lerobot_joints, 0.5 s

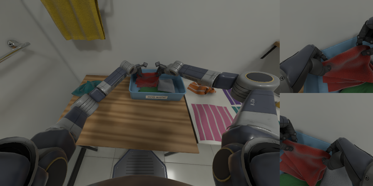R joints 33 87 -107 68 63 -30 68, 692 -140 106, 16 33 -93, 99 -11 13, 0, tips 15 37 123, 16 60 125, 7 45 63, -10 43 56, -22 42 51. L joints 8 61 -57 55 33 -50 45, 703 -12 98, 12 -34 -93, -99 1 -13, 1, tips 15 -35 125, 16 -59 126, 7 -44 64, -10 -42 57, -22 -41 52. Torso joints 501. Base. Head 0 52. Camera 110 -1 615, 61 0 -79, 0 -100 0
{"right_j1.pos": 33.2, "right_j2.pos": 86.7, "right_j3.pos": -107.0, "right_j4.pos": 68.4, "right_j5.pos": 62.7, "right_j6.pos": -29.8, "right_j7.pos": 67.8, "right_grip.pos": 0, "right_thumb_x.pos": 15.1, "right_thumb_y.pos": 37.2, "right_thumb_z.pos": 122.7, "right_index_x.pos": 16.5, "right_index_y.pos": 59.5, "right_index_z.pos": 124.7, "right_middle_x.pos": 6.8, "right_middle_y.pos": 44.7, "right_middle_z.pos": 62.8, "right_ring_x.pos": -10.1, "right_ring_y.pos": 42.9, "right_ring_z.pos": 55.8, "right_little_x.pos": -22.0, "right_little_y.pos": 42.1, "right_little_z.pos": 50.9, "left_j1.pos": 7.8, "left_j2.pos": 60.6, "left_j3.pos": -56.6, "left_j4.pos": 55.4, "left_j5.pos": 33.4, "left_j6.pos": -49.8, "left_j7.pos": 45.1, "left_grip.pos": 1, "left_thumb_x.pos": 15.2, "left_thumb_y.pos": -35.1, "left_thumb_z.pos": 124.7, "left_index_x.pos": 16.0, "left_index_y.pos": -58.5, "left_index_z.pos": 126.1, "left_middle_x.pos": 6.6, "left_middle_y.pos": -44.4, "left_middle_z.pos": 64.1, "left_ring_x.pos": -10.5, "left_ring_y.pos": -42.4, "left_ring_z.pos": 57.2, "left_little_x.pos": -22.1, "left_little_y.pos": -41.2, "left_little_z.pos": 52.0, "t1.pos": 501.3, "forward.pos": 0.0, "left.pos": 0.0, "turn_left.pos": 0.0, "pan.pos": 0.0, "tilt.pos": 52.0}

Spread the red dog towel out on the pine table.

{"right_j1.pos": 38.2, "right_j2.pos": 96.3, "right_j3.pos": -102.4, "right_j4.pos": 79.9, "right_j5.pos": 70.0, "right_j6.pos": -38.3, "right_j7.pos": 67.9, "right_grip.pos": 0, "right_thumb_x.pos": 15.7, "right_thumb_y.pos": 45.0, "right_thumb_z.pos": 120.4, "right_index_x.pos": 17.8, "right_index_y.pos": 49.2, "right_index_z.pos": 121.2, "right_middle_x.pos": 6.7, "right_middle_y.pos": 44.5, "right_middle_z.pos": 63.5, "right_ring_x.pos": -9.9, "right_ring_y.pos": 42.7, "right_ring_z.pos": 55.8, "right_little_x.pos": -21.4, "right_little_y.pos": 41.3, "right_little_z.pos": 51.1, "left_j1.pos": 11.8, "left_j2.pos": 64.5, "left_j3.pos": -55.3, "left_j4.pos": 68.6, "left_j5.pos": 36.5, "left_j6.pos": -64.2, "left_j7.pos": 47.4, "left_grip.pos": 0, "left_thumb_x.pos": 15.4, "left_thumb_y.pos": -41.8, "left_thumb_z.pos": 122.7, "left_index_x.pos": 17.4, "left_index_y.pos": -48.7, "left_index_z.pos": 123.0, "left_middle_x.pos": 6.6, "left_middle_y.pos": -43.9, "left_middle_z.pos": 65.2, "left_ring_x.pos": -10.5, "left_ring_y.pos": -42.1, "left_ring_z.pos": 58.2, "left_little_x.pos": -21.1, "left_little_y.pos": -41.0, "left_little_z.pos": 53.3, "t1.pos": 501.4, "forward.pos": 0.2, "left.pos": -0.2, "turn_left.pos": 0.0, "pan.pos": 0.0, "tilt.pos": 52.0}
